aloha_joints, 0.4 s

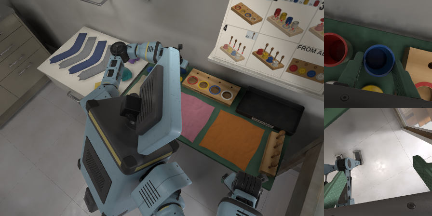R joints 66 125 -22 136 120 -79 27, 299 -418 935, 0 0 -100, 0 -100 0, 110. L joints 132 51 -96 104 69 -82 75, 609 298 850, 40 15 -90, 34 -94 -1, 47. Torso joints 284. Base. Camera 108 -400 1813, 19 48 -85, 80 -58 -15
[2.295, 0.892, -1.673, 1.815, 1.211, -1.423, 1.304, 0.43, 1.148, 2.176, -0.379, 2.366, 2.103, -1.374, 0.466, 1.00, 0.284, 0.000, 0.000, 0.000]

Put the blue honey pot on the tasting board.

[2.356, 0.878, -1.669, 1.813, 1.265, -1.460, 1.292, 0.39, 1.147, 2.174, -0.381, 2.367, 2.100, -1.372, 0.467, 1.00, 0.285, 0.000, 0.000, 0.000]
